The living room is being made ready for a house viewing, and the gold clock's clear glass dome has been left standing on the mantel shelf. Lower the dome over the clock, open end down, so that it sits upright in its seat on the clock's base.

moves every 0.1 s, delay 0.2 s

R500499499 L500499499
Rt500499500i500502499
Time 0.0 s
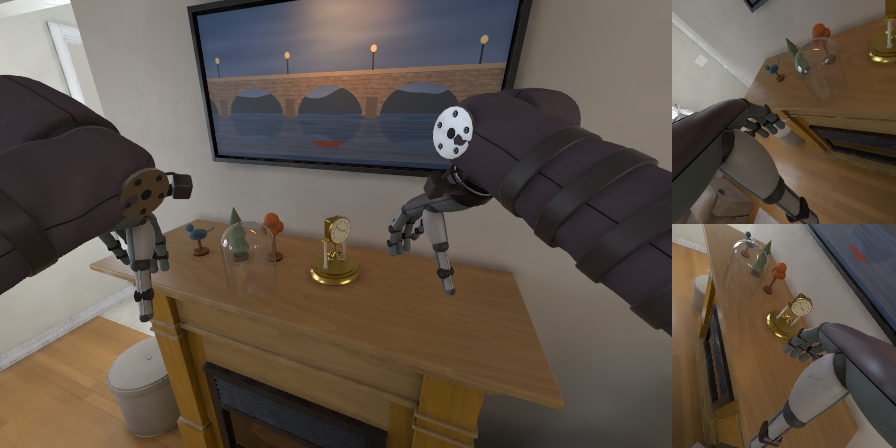C522 R537564351500600500460500592114t515476637i521609641m504609641r487610636l472611618e567551249 L433564339500600500540500408114t515524637i521391641m504391641r487390636l472389618e425546230

Rt500493496i500509495m500505497r500502499l500501500
Rt500484491i500517489m500513492r500510495l499506497
Rt500482488i500520486m500516489r500518489l498513491
Rt500484487i500515488m500517487r500519486l498517488
Rm500512491l498517486
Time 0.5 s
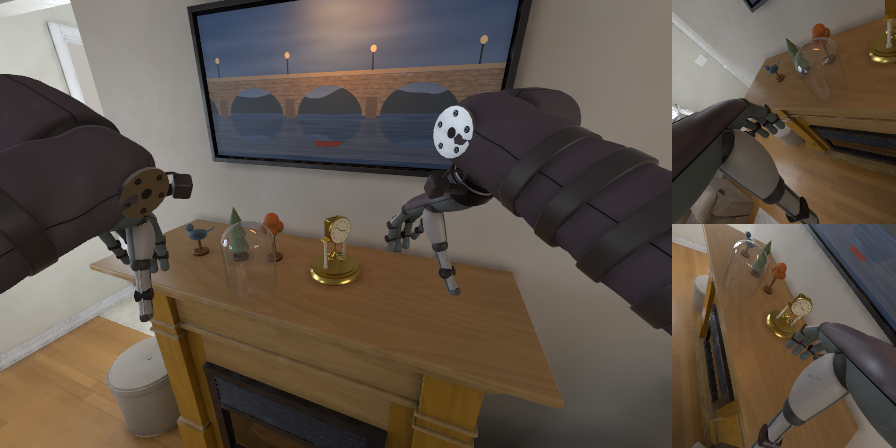C522 R537563351500600500460500592114t515464631i521622633m504618635r487616633l471614616e567551249 L433564339500600500540500408114t515524637i521391641m504391641r487390636l472389618e425546230

Rm500507494r500507493
Rm500503498
hold
R497500501501501502500
R494501502502503506500
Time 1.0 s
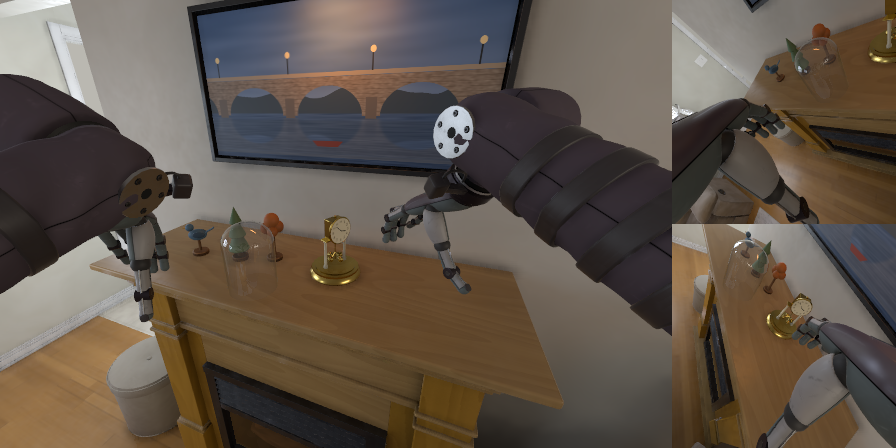C522 R537563351500600500460500592114t515452621i521633623m504633623r487634619l469632602e567551249 L433564339500600500540500408114t515524637i521391641m504391641r487390636l472389618e425546230

R490503503504506511500
R486504504505508516500
R482504506506510519500
R480505507506510520500
R479506509506510521500
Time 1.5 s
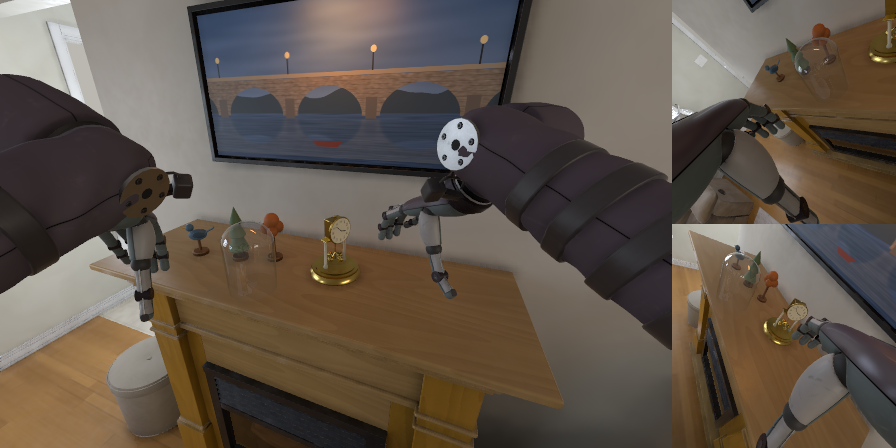C522 R533564352490599504465493594114t515452620i521633623m504634623r487634619l469632602e567551246 L433564339500600500540500408114t515524637i521391641m504391641r487390636l472389618e425546230

R478507509506509521500
R476508511506509521500
R475509512506509521500
R474510513506509521500
R473510514505508521500
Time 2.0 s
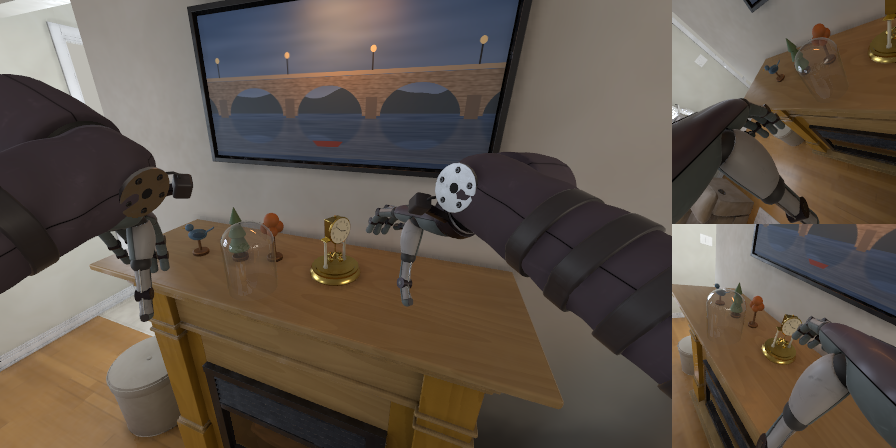C522 R522567358460590516485476596114t515452620i521633623m504634623r487634619l469632602e567553239 L433564339500600500540500408114t515524637i521391641m504391641r487390636l472389618e425546230

R472511515505508522500
R471512517505508522500
R470513518505508522500
R469514520504508522500
R467515521504508522500
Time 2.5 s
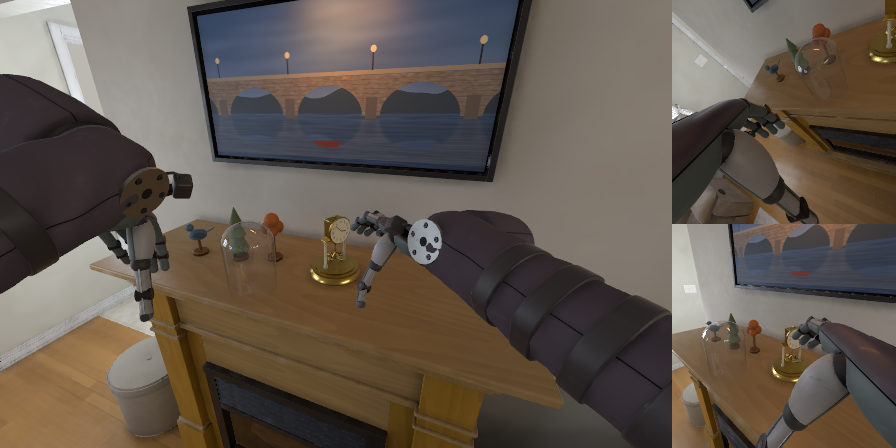C522 R509571365437573529505467594114t515452620i521633623m504634623r487634619l469632602e565554236 L433564339500600500540500408114t515524637i521391641m504391641r487390636l472389618e425546230

R465517523503508522500
R464518524503507522500
R463519526502507523500
R463520527502507523500
R462521529501507523500
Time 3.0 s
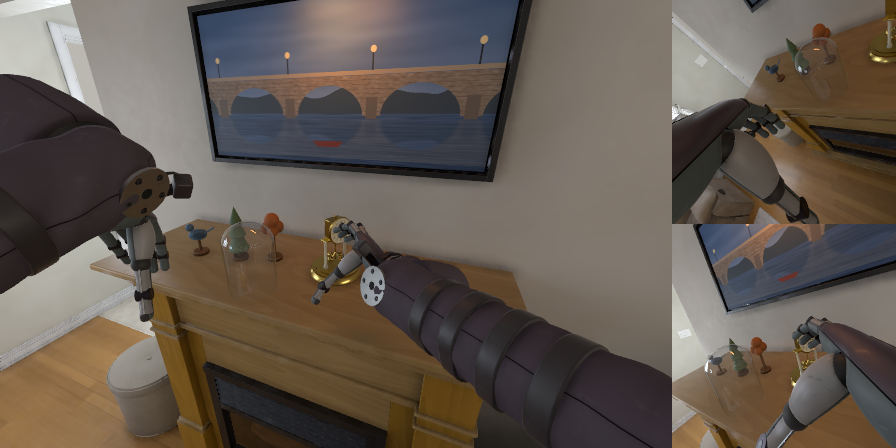C522 R494576375422549539526468591114t515452620i521633623m504634623r487634619l469632602e560550243 L433564339500600500540500408114t515524637i521391641m504391641r487390636l472389618e425546230

R460523531500508523500
R459525533499508523500 L500500499
R458527534498508522500
R458529535497507522500
R461528534496506520500
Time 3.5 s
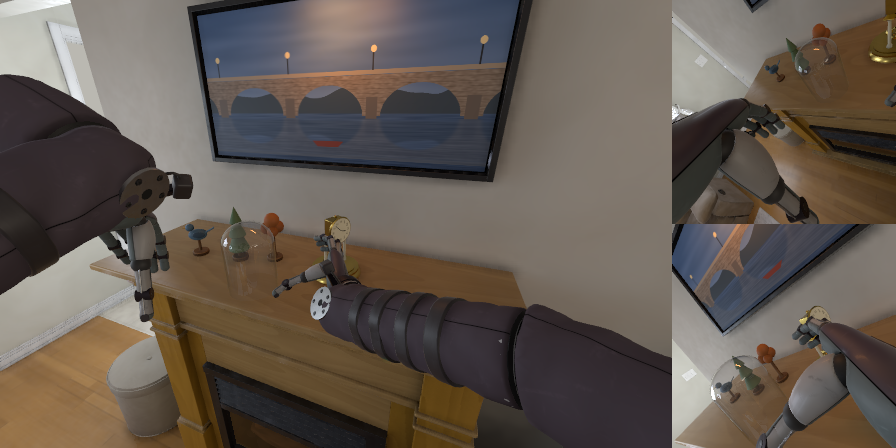C522 R479583387415524548543477587114t515452620i521633623m504634623r487634619l469632602e557545266 L433564339500600500540500408114t515524637i521391641m504391641r487390636l472389618e425546230

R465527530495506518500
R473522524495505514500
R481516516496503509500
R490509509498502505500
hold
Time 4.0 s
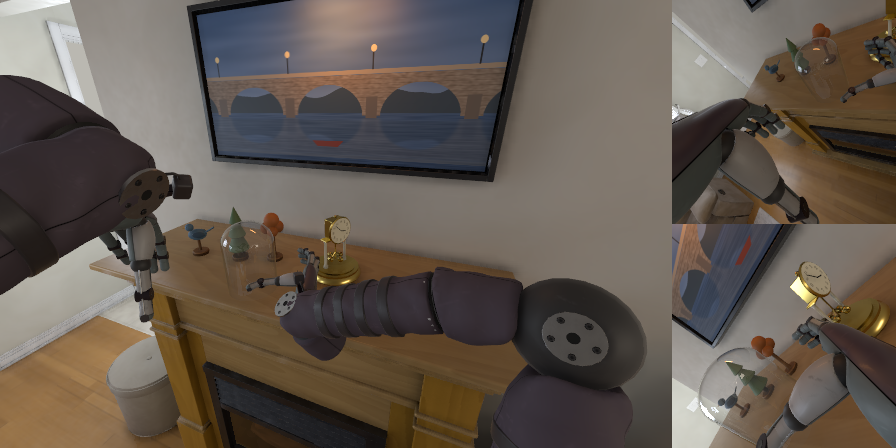C522 R462595402417502555555497583114t515452620i521633623m504634623r487634619l469632602e558553302 L433564339500600500540500408114t515524637i521391641m504391641r487390636l472389618e425546230

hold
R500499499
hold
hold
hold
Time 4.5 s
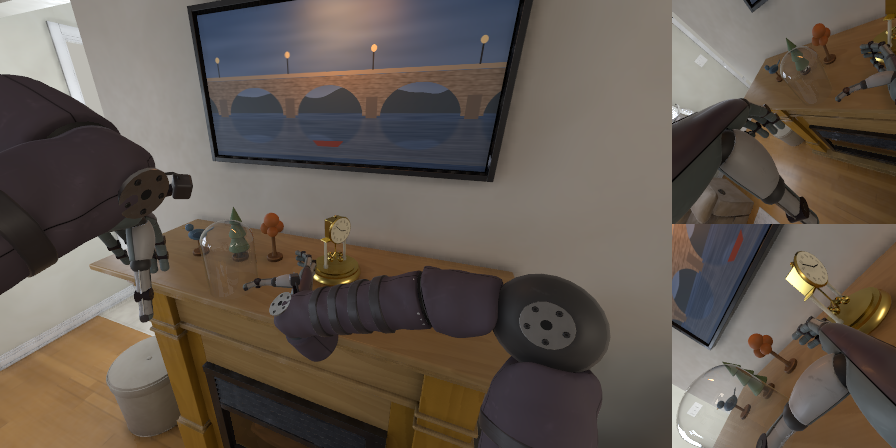C522 R461596404417501556556500583114t515452620i521633623m504634623r487634619l469632602e557555308 L433564338500600500540500408114t515524637i521391641m504391641r487390636l472389618e425546230

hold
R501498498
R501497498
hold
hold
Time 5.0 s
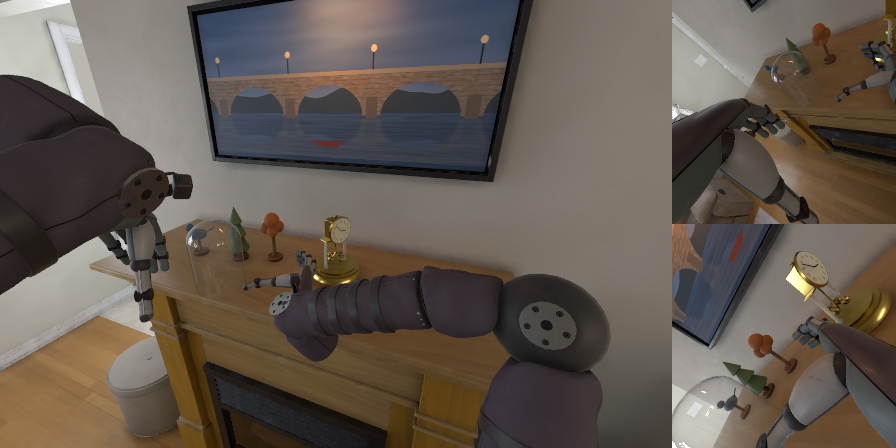C522 R461596404417501556556500583114t515452620i521633623m504634623r487634619l469632602e557555308 L433564339500600500540500408114t515524637i521391641m504391641r487390636l472389618e425546230

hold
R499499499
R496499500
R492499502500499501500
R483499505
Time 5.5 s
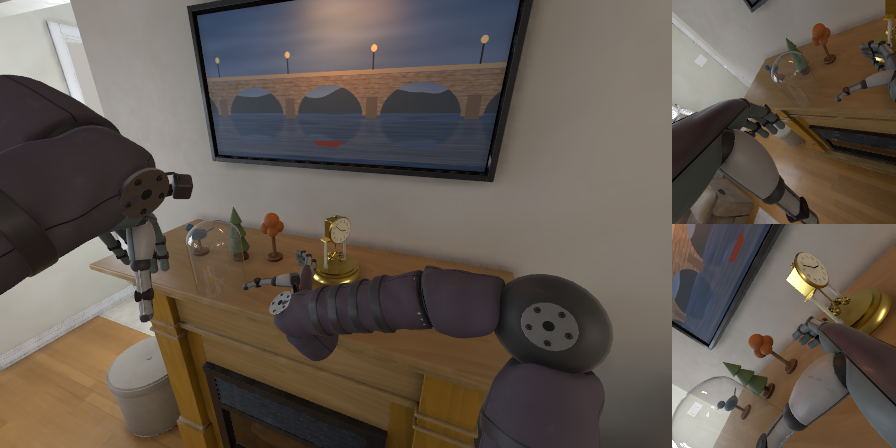C522 R461596404417501556556500583114t515452620i521633623m504634623r487634619l469632602e557555308 L433564339500600500540500408114t515524637i521391641m504391641r487390636l472389618e425546230

R475499508500498501500
R467499511500497500500
R464500513
R462499513500497500500
R461499513
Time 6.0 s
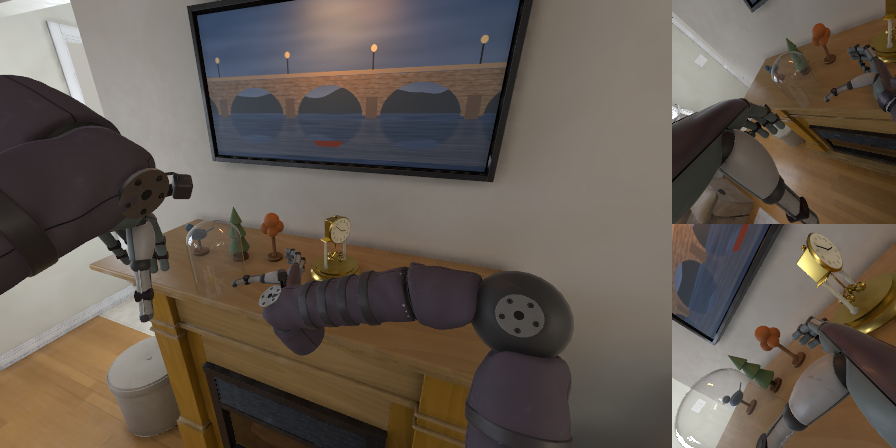C522 R452596407416500554554500584114t515452620i521633623m504634623r487634619l469632602e554558314 L433564339500600500540500408114t515524637i521391641m504391641r487390636l472389618e425546230

R461499513500497500500
R461499513500497500500
R461499513501497500500
R462499513501497501500
R463500512
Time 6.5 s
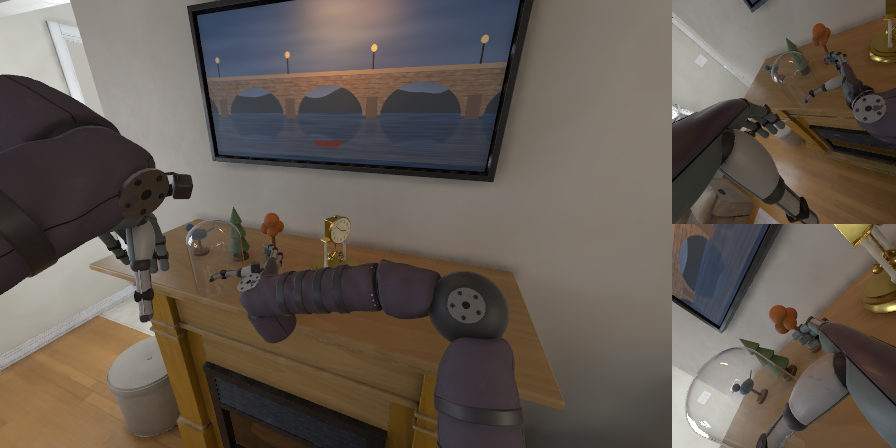C522 R437596413414500551551500586114t515452620i521633623m504634623r487634619l469632602e546565326 L433564338500600500540500408114t515524637i521391641m504391641r487390636l472389618e425546230

R467499511500498501500
R474499508500498500500
R482499506
R491499503
hold
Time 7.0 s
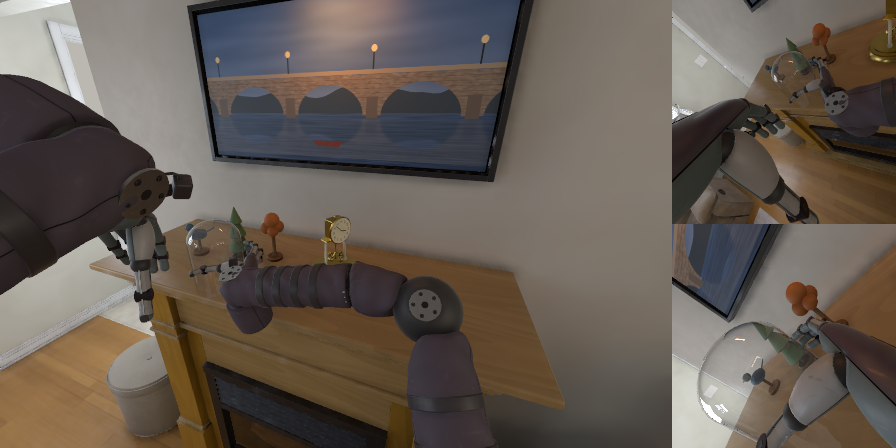C522 R421596418412500548548500588114t515452620i521633623m504634623r487634619l469632602e536572333 L434564338500600500540500408114t515524637i521391641m504391641r487390636l472389618e425546229

Rt499500500
hold
hold
Rt501508507i500488510m500488510r500488510l502488511
Rt501511510
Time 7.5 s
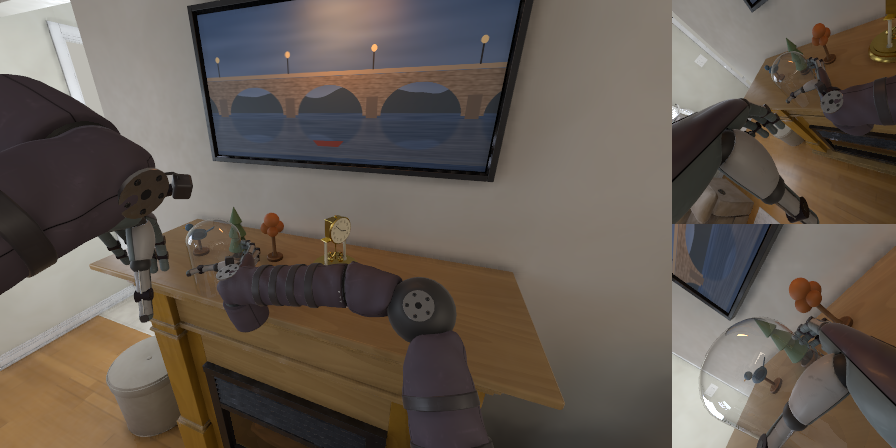C522 R419596419412500547547500588114t514452620i521633623m504634623r487634619l469632602e534573334 L434564338500600500540500408114t515524637i521391641m504391641r487390636l472389618e425546229

Rt501508507i500488509m500487509r500488509l502487510
Rt500494494i500487508m500487508r500488508l500500499
Rt500497496i500498501m500499500r500495504l500498501
Rt500502500i500500499l500502499
Rt500511507i500500499m500502498r500498500l500498501
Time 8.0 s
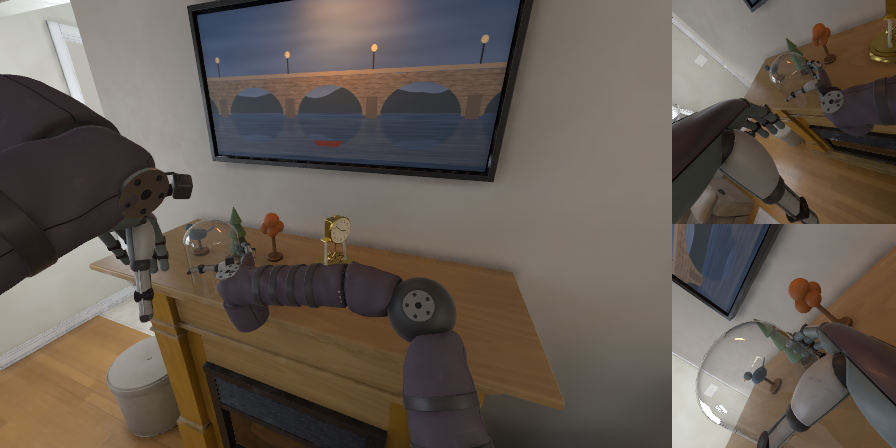C522 R420596419412500547547500588114t515455624i521617637m504617637r487617632l471617614e534573334 L433564338500600500540500408114t515524637i521391641m504391641r487390636l472389618e425546229

Rt500506504i500496501m500497501
Rt500504503r500498500l500499501
Ri500496502m500496502l500499500
Rm500497502
Rt499503502i500496502m500497502l500499500
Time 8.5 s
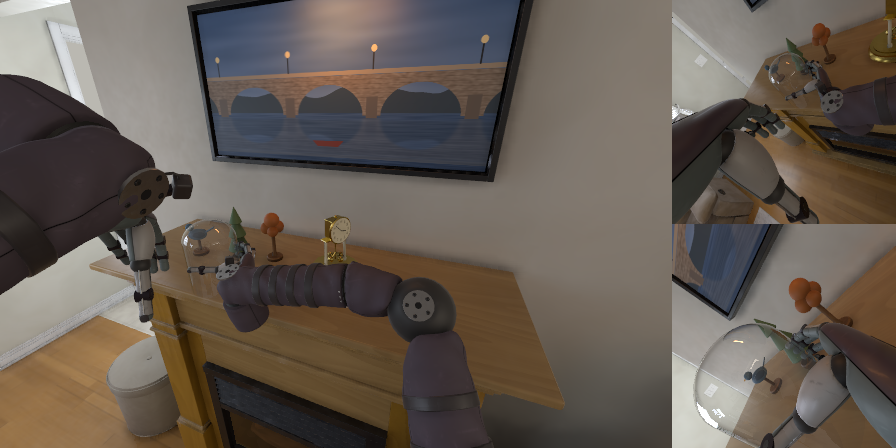C522 R419596419412500547547500588114t516462629i521616636m504617635r487615632l472613617e534573334 L433564338500600500540500408114t515524637i521391641m504391641r487390636l472389618e425546229

R500497499t499504503i500495502m500497502l500501499
R500492499t500505503i500494502m500496501l500501500
R501483499t500505503i500493503m500495502l500497502e502498498
R502471499500501500500t502505503i500492503m500494502l500500501
R506458499500502500500t502505503i500491503m500494502
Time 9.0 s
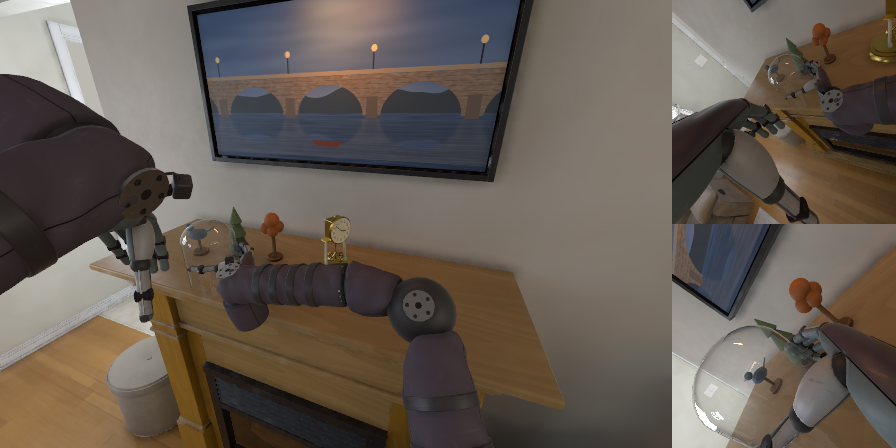C522 R419595419412500547547500588114t515467632i521613638m504614638r487615632l472614616e534573334 L433564338500600500540500408114t515524637i521391641m504391641r487390636l472389618e425546229

R509445499500504500500t502508504i499490503m500493502
R512437499500506500500t501509504i499489503m500492502
R513432500500507500500t500510504i500488503m500491502l500499501
R515430500500507500500t500510504i500486503m501490502r500499500
R519430501501508500500
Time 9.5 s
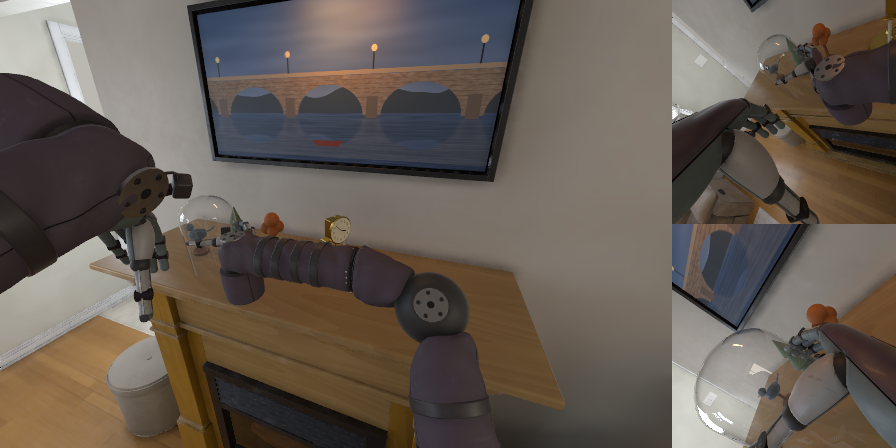C522 R422576420415500552552500585114t516469634i520612640m503613640r487615632l472613617e535568329 L434564338500600500540500408114t515524637i521391641m504391641r487390636l472389618e425546229

R527434502501508501500t500511504i500485502m501489501l500498501e506489488
R537441504501509501500t500513505i500485503l500498501e511490488
R548452506500509501500
R558464509500509500500t498514505i500484503m500489501l500498501
R564476509500508500500t497515505i500483503m501488501l500498501
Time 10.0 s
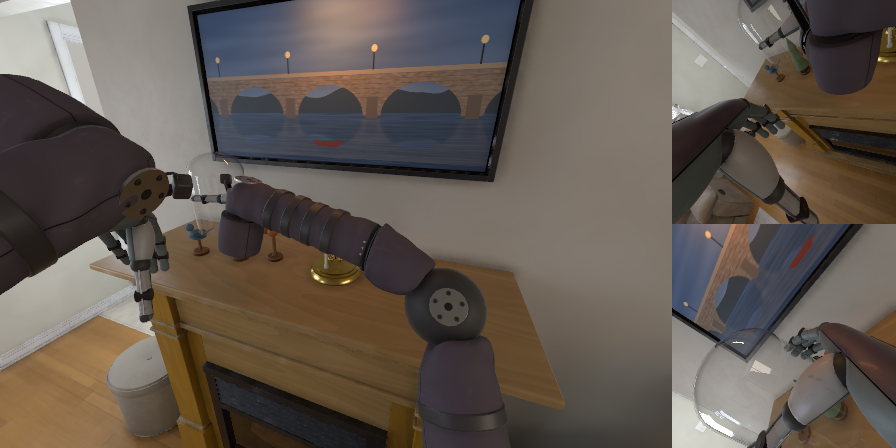C522 R433549422421500562562500579114t517469634i521612640m504612640r487614632l472609619e537562323 L434564338500600500540500408114t515524637i521391641m504391641r487390636l472389618e425546230

R567487510500508500500t496516505i500482503l501497501
R568495510500508500500
R569498511500508500500t495517505i500480503m501487501r500499501
R569499511500508500500t494518506l501497502
R570499511500507500500
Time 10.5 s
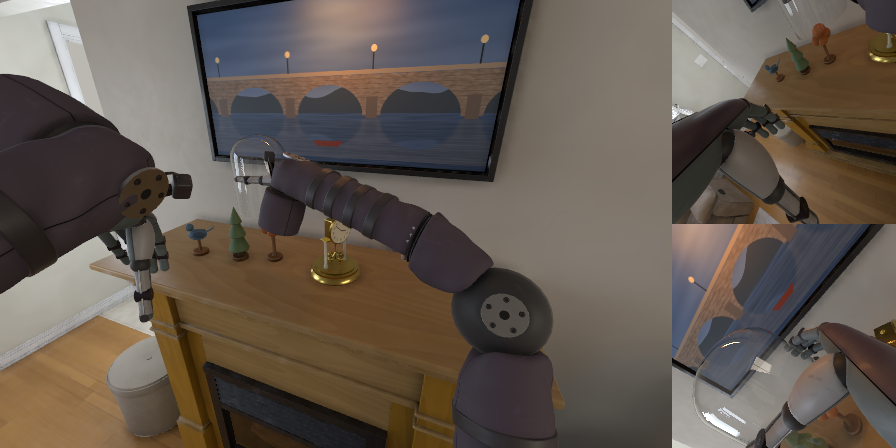C522 R460542426429500571571500571114t518470635i521612640m504612640r487614632l472608620e548557314 L433564338500600500540500408114t515524637i521391641m504391641r487390636l472389618e425546230

R569499511500507500500t494520506i500479503m501486501r500498501
R568498511500507500500t496521506i500478503l500497501
R562498509500507500500m501485501r500497501l499499501
R554498508500506500500
R541499505500505500500
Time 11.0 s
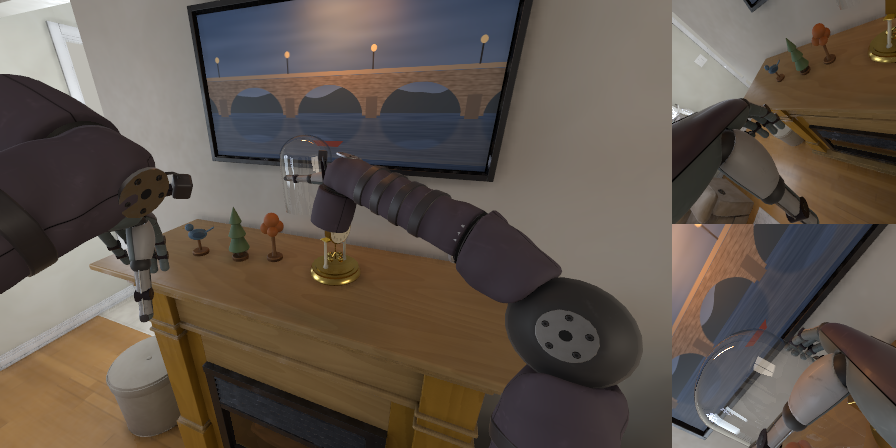C522 R489542432437500577577501563114t515470635i521612640m504613640r487614634l472610619e557553302 L433564338500600500540500408114t515524637i521391641m504391641r487390636l472389618e425546230

R529499504500504500500
R517499501t497519505m501484501r500496501l500497502
R509498500
Rt497518505l500495502
Rt497517505r500496501l500493503
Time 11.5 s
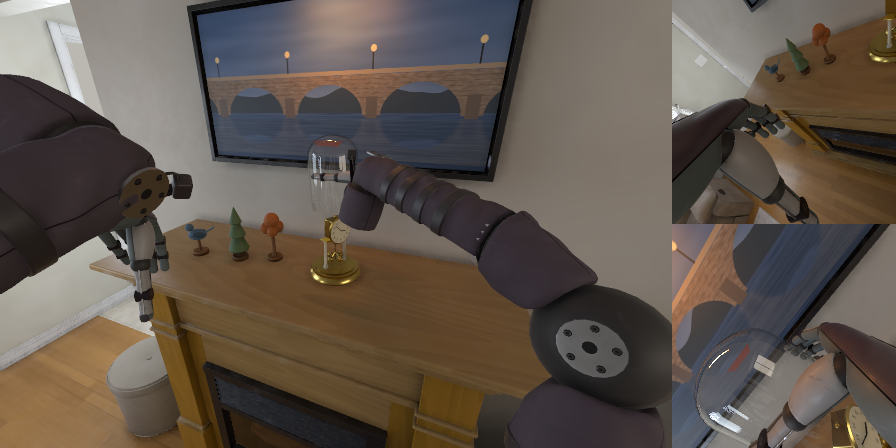C522 R504542434442500581581501558114t515471635i521612640m504613640r487613634l471610619e560551297 L433564339500600500540500408114t515524637i521391641m504391641r487390636l472389618e425546230

hold
Rt494518505r500496501l501494503
hold
Rt491518506r500497501l502496502
R499499498
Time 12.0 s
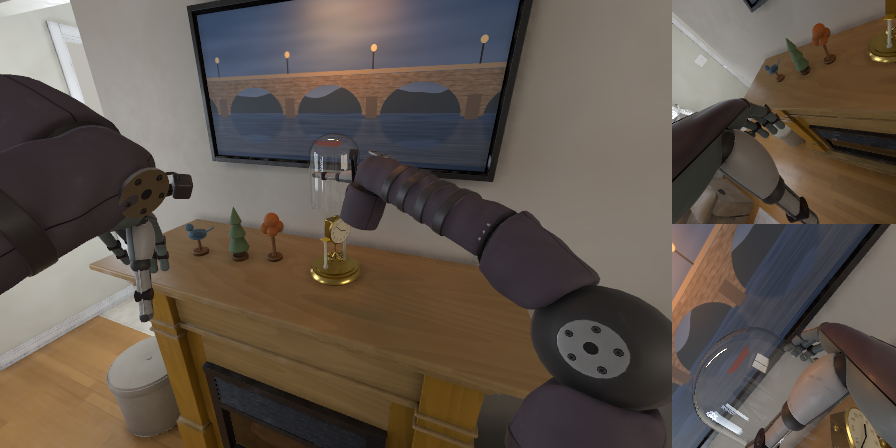C522 R505542435442500581581501558114t519470635i521612640m504612640r487611634l471607621e560551297 L433564338500600500540500408114t515524637i521391641m504391641r487390636l472389618e425546230

hold
R499499498t494518506i501480503m501486501r500496502l501494503
hold
Rr500495502
Ri500480503r500493502
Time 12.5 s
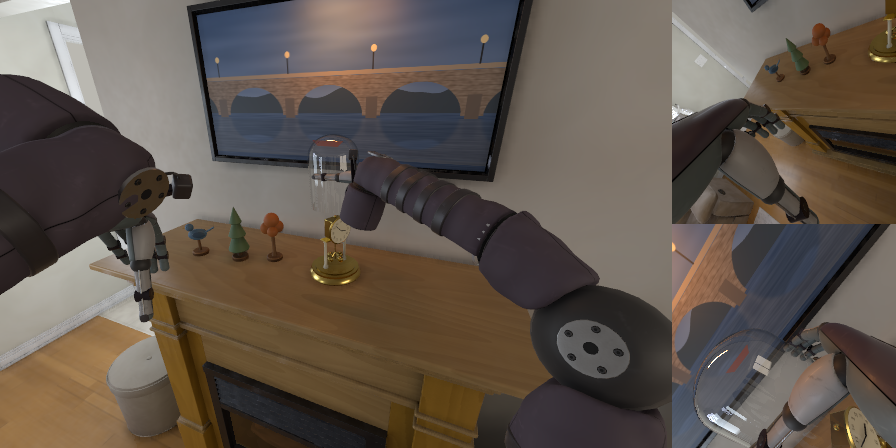C522 R504542434442500581581501558114t515468634i521611640m504612640r487612635l472607620e560551297 L433564338500600500540500408114t515524637i521391641m504391641r487390636l472389618e425546230

hold
R500499498
R500502497501500500500
R501507495
R503515493502500500500t496518506r500492502l500494503
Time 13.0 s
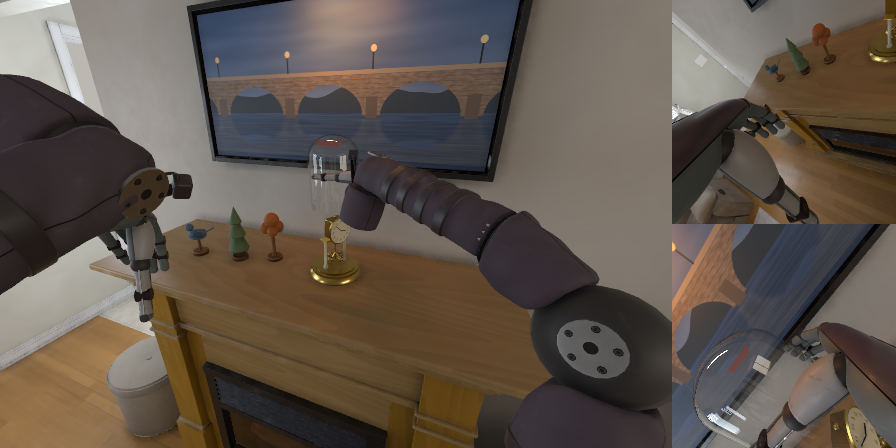C522 R504542434442500581581501558114t515469634i521611640m504612640r487611636l472607620e560551297 L433564338500600500540500408114t515524637i521391641m504391641r487390636l472389618e425546230

R504524492503500500500
R503536494
R502545496
R501552498
R500554498
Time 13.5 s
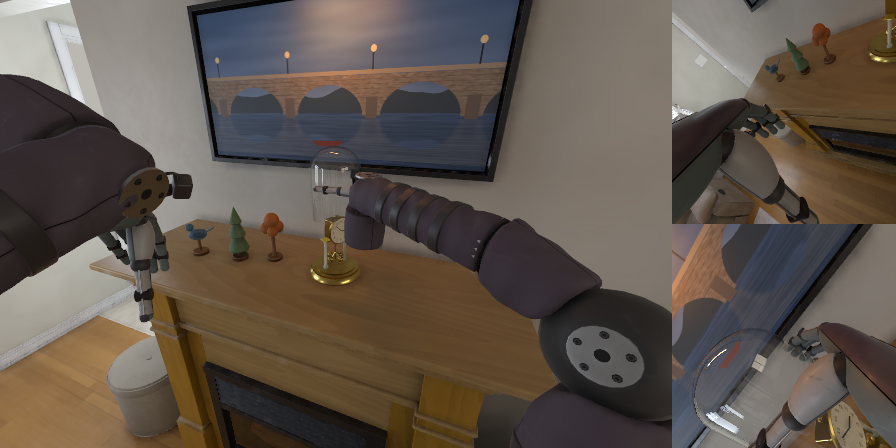C522 R505549433442498581581499558114t517469634i521611640m504611640r487611636l471607620e560550294 L433564338500600500540500408114t515524637i521391641m504391641r487390636l472389618e425546230

R500554498
R499552498
R499546498r501492502l501493503e504508517
R499539498
R500528498
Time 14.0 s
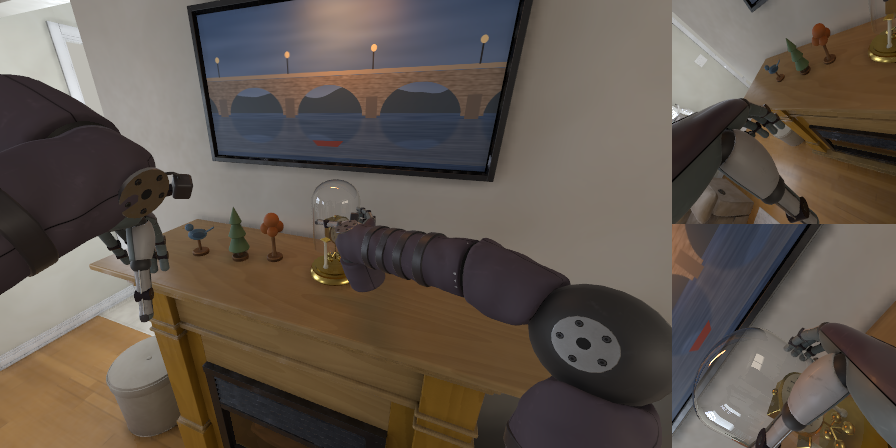C522 R506574432442498581581499558114t517469634i521611640m504612640r487611636l471607620e560552298 L433564338500600500540500408114t515524637i521391641m504391641r487390636l472389618e425546230

R500519499
R500509499
Rt492518506
hold
hold
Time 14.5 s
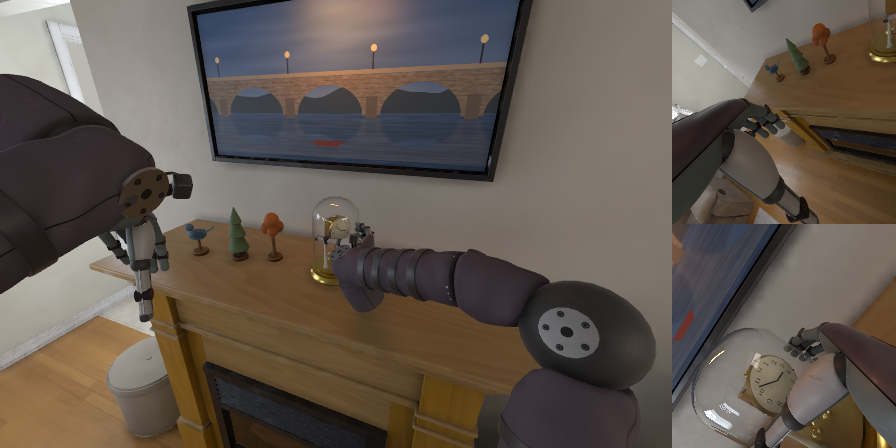C522 R505584432442497581581499558114t518469634i521611640m504611640r487611636l471606621e561554303 L433564338500600500540500408114t515524637i521391641m504391641r487390636l472389618e425546230

hold
R500499498
R499501499501500501500t491519506i501481503l502494502
R499503499502500501500
R499505500
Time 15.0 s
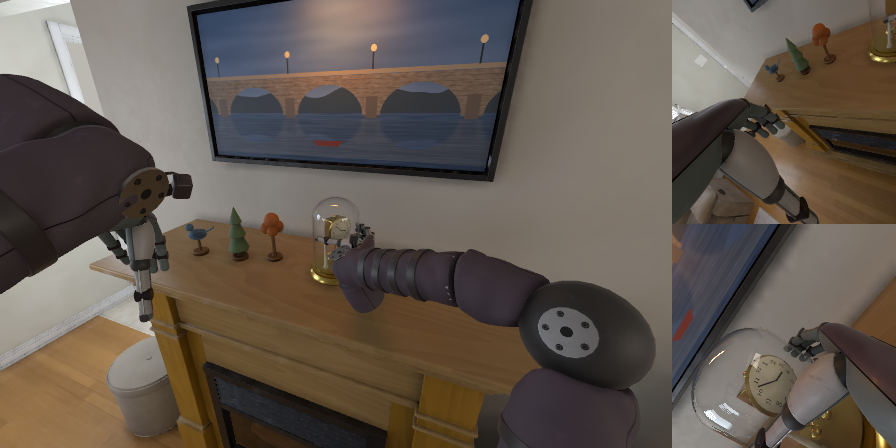C522 R506585432442498581581499558114t518468634i521611640m504611641r487610636l471606621e561554303 L433564338500600500540500408114t515524637i521391641m504391641r487390636l472389618e425546230

R499505500503500501500
R499505500503500501500
R499505500
R500504500502500500500
R500504499
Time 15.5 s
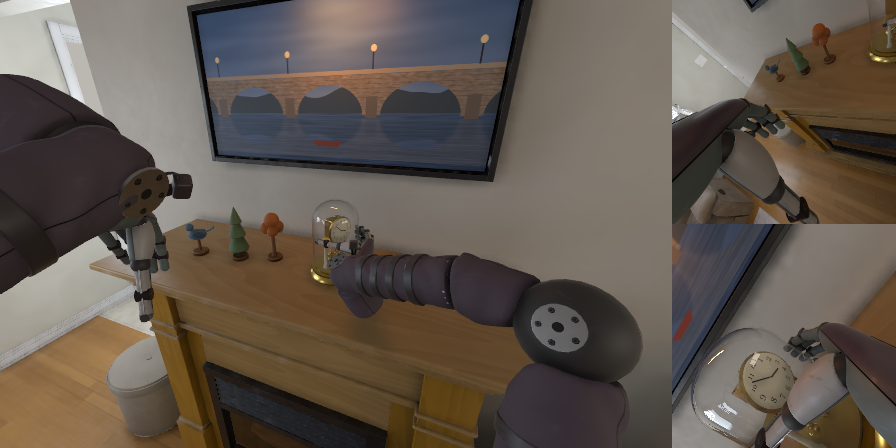C522 R505587433442494581581498558114t518468634i521611640m504611641r487610636l471605621e562555305 L433564338500600500540500408114t515524637i521391641m504391641r487390636l472389618e425546230

R500504499t490519506
R500504498
R500504498
R500504498
R500503499
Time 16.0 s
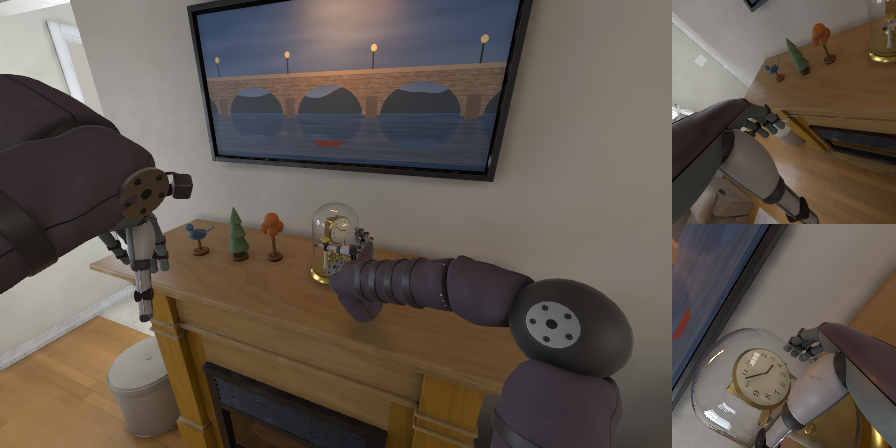C522 R505589433442493581581497558114t517468634i521611640m504611641r487610636l471605621e562556307 L433564338500600500540500408114t515524637i521391641m504391641r487390636l472389618e425546230

hold
hold
Rt491514504i500486502m501490500r500494501l501497501
Rt497505502i500495501m500497500r500498501l500499501
Rt500499499i500501499m500501499r500501499l500501500
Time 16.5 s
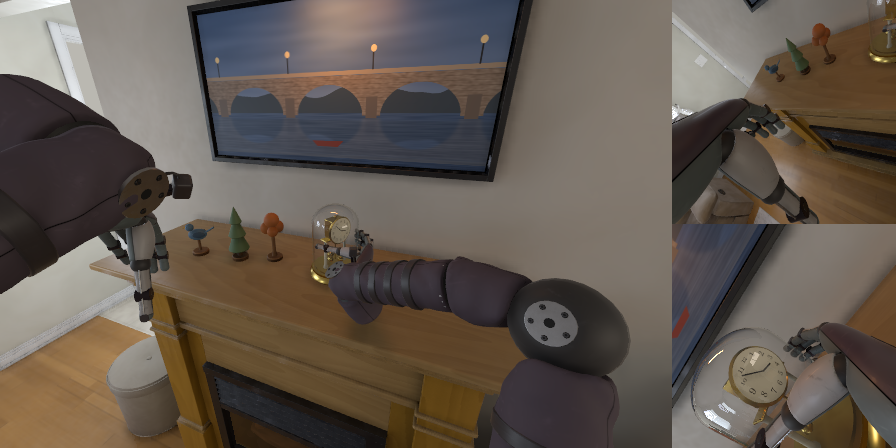C522 R505590433442493581581497558114t518468634i521611640m504611641r488610636l472606621e562557308 L433564338500600500540500408114t515524637i521391641m504391641r487390636l472389618e425546230

Rt500496497i500503498m500503498r500503498l500503499
Rt499495497i500505497m500505497r500505497l499504498
Rt498492493i500514490m500514490r500513491l498518488
Rt497492493i500512492m500511492r500512492l499515490
Rt500496497i500507495l500510493
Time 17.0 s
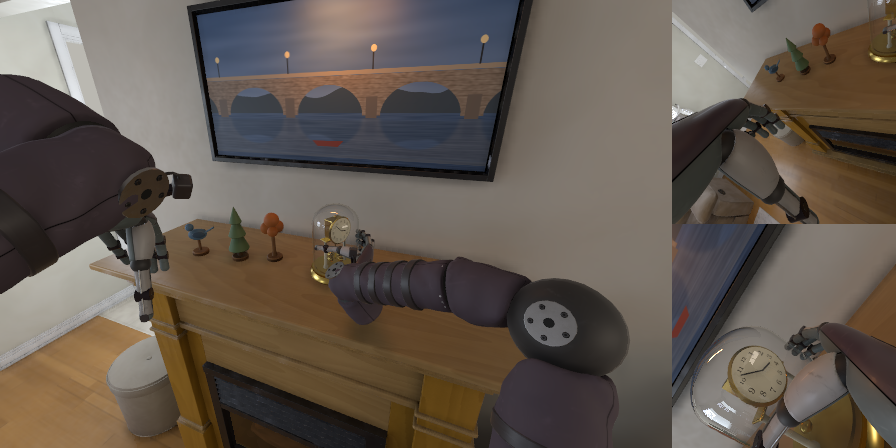C522 R505591433442493581581497558114t518463631i521616637m504616638r488615634l471609619e562557308 L433564339500600500540500408114t515524637i521391641m504391641r487390636l472389618e425546230

Rt501501501r500503498l500505496
hold
Rt501502501l499505496
Rt499501500
R500499498t498496496i499507494m500507494r500508493l499506495
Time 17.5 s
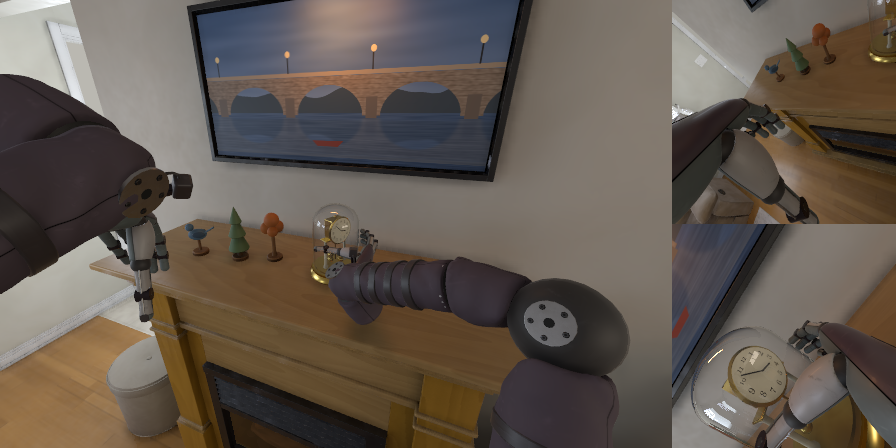C522 R505591433442493581581497558114t517459628i522626630m504626630r488626626l470624610e562557308 L433564338500600500540500408114t515524637i521391641m504391641r487390636l472389618e425546230

R503499495t500492492i499508493m500508493l499506494
R506499489t502493493l499506494
R513498480t500497497r500502498
R519497472t498499499l500504495
R525495466t498500500l500503497
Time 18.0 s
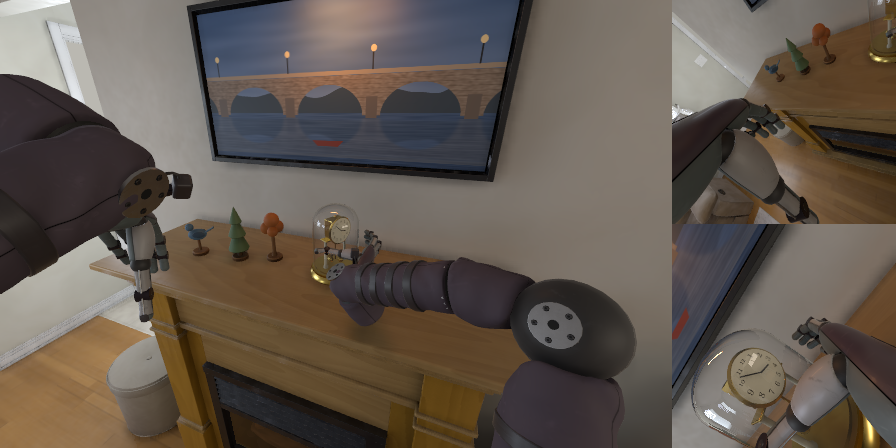C522 R506590431442493581581497558114t517452620i521633624m504633624r488634619l469630604e562556307 L433564338500600500540500408114t515524637i521391641m504391641r487390636l472389618e425546230

R527494462
R530492457
R532489455
R531487456
R528487461
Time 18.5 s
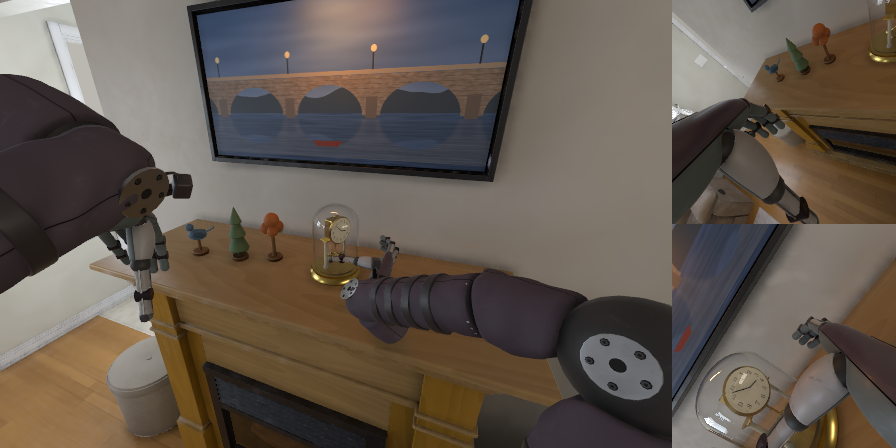C522 R517589417442493581581497558114t515452620i521634624m504634624r487634619l469633600e561549291 L433564339500600500540500408114t515524637i521391641m504391641r487390636l472389618e425546230

R521490470
R514493479
R508496488
hold
hold
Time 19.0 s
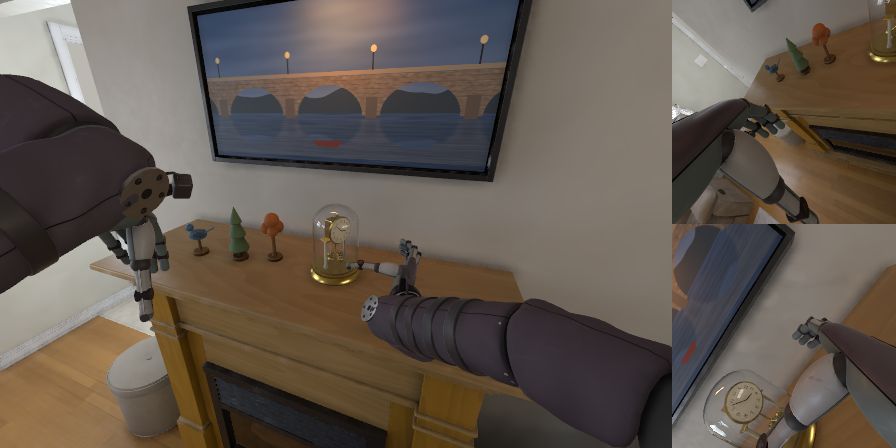C522 R526585404442493581581497558114t515452620i521634624m504634624r487634619l469634600e556545270 L433564339500600500540500408114t515524637i521391641m504391641r487390636l472389618e425546230

hold
hold
hold
hold
R500499500
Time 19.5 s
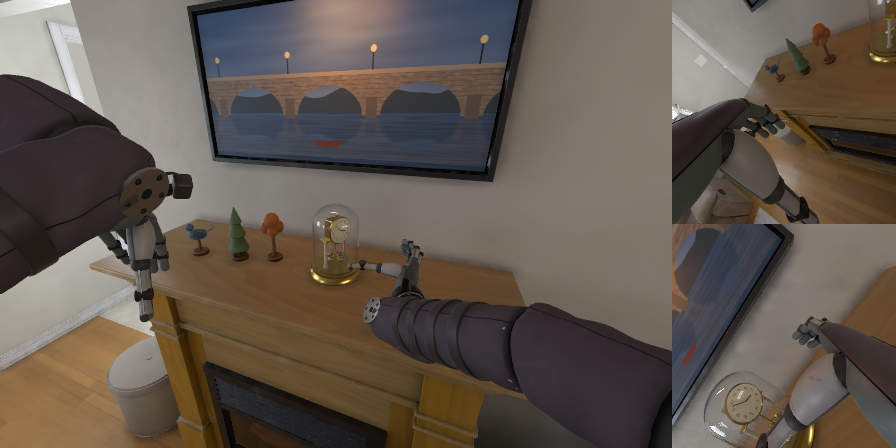C522 R527584403442493581581497558114t515452620i521634624m504634624r487634619l469634600e556545268 L433564339500600500540500408114t515524637i521391641m504391641r487390636l472389618e425546230

hold
hold
hold
hold
hold
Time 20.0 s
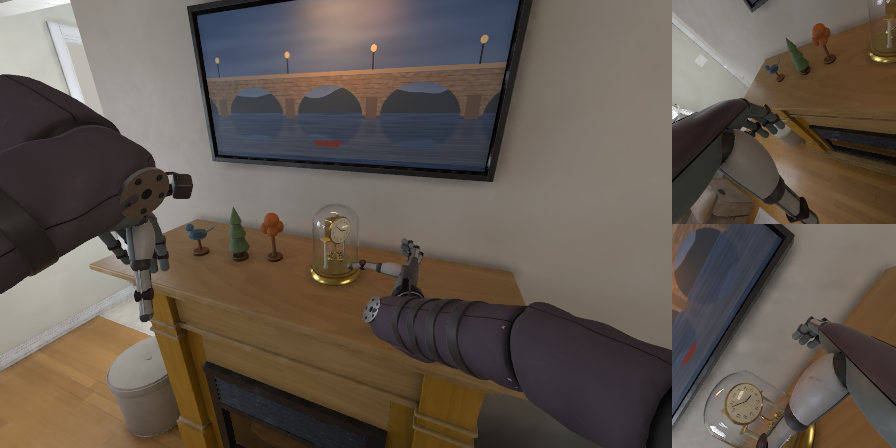C522 R527584403442493581581497558114t515452620i521634624m504634624r487634619l469634600e556545269 L433564339500600500540500408114t515524637i521391641m504391641r487390636l472389618e425546230

hold
hold
hold
hold
hold
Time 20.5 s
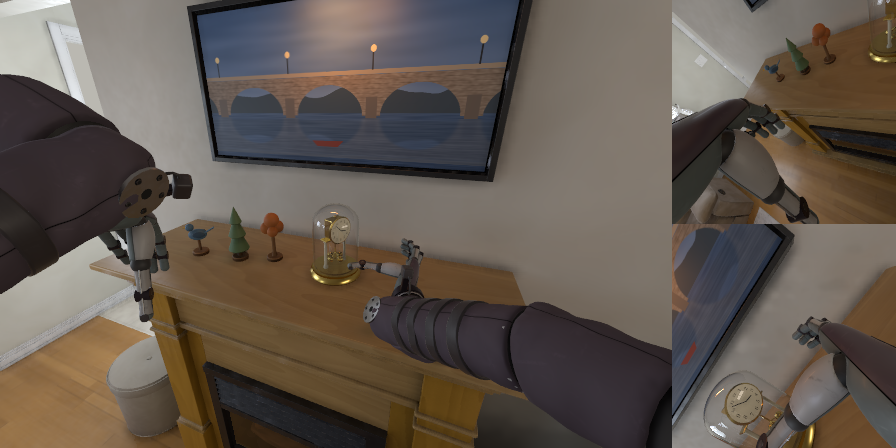C522 R527584403442493581581497558114t515452620i521634624m504634624r487634619l469634600e556545269 L433564339500600500540500408114t515524637i521391641m504391641r487390636l472389618e425546230

hold
hold
hold
hold
hold
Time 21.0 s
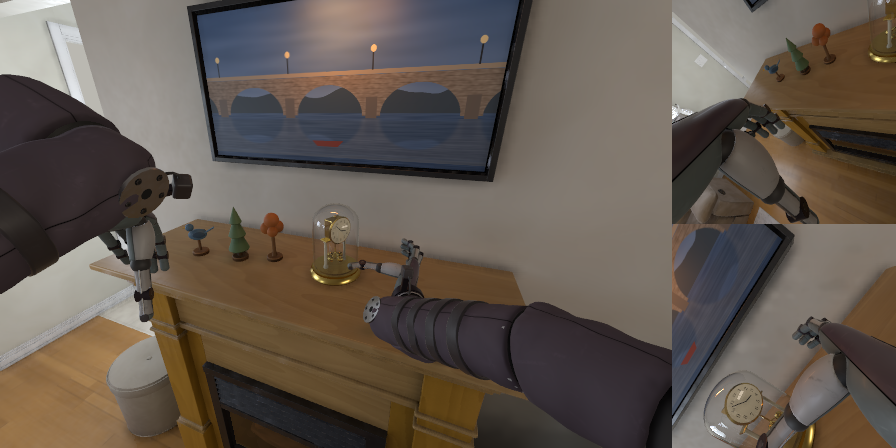C522 R527584403442493581581497558114t515452620i521634624m504634624r487634619l469634600e556545269 L433564339500600500540500408114t515524637i521391641m504391641r487390636l472389618e425546230

hold
hold
hold
hold
hold
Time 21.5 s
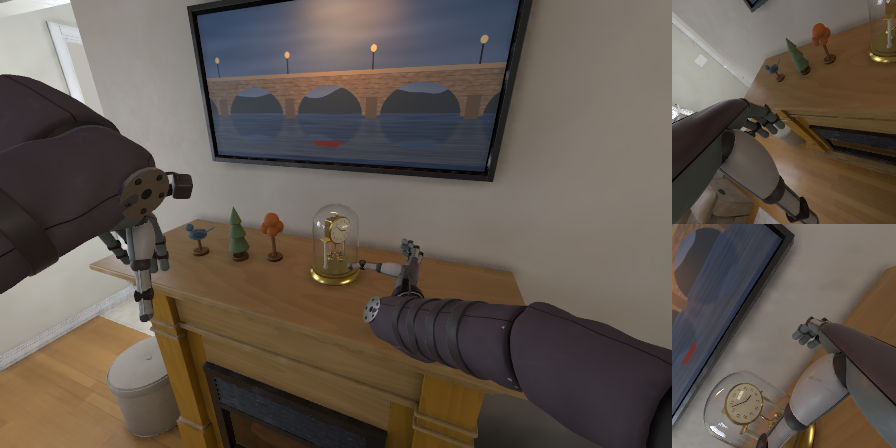C522 R527584403442493581581497558114t515452620i521634624m504634624r487634619l469634600e556545269 L433564339500600500540500408114t515524637i521391641m504391641r487390636l472389618e425546230

done
